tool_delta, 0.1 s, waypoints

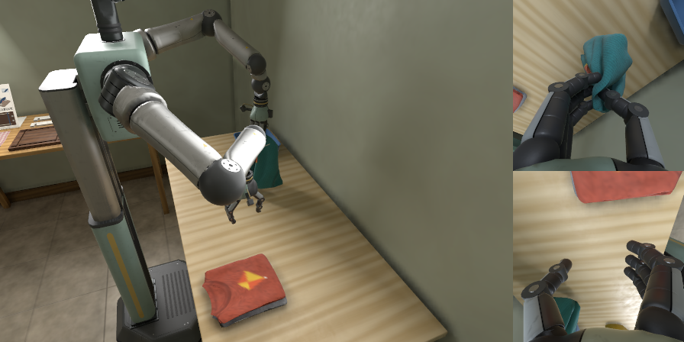R -39 721 782, 1 100 1, -94 1 -34, 82, tips 0 -51 145, 23 49 146, 0 49 146, -23 49 147. L 21 614 1153, 1 100 0, 50 0 87, 1, tips 0 7 143, 23 -5 145, 0 -12 147, -23 -5 144. Base. Camera 897, 0 57 82, 100 0 0

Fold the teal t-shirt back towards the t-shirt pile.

R500500500500500500499t500500500i500500500m500500500r500500500 L477496504499500529499t500492496i500500500m500510497r500501500 B500501500
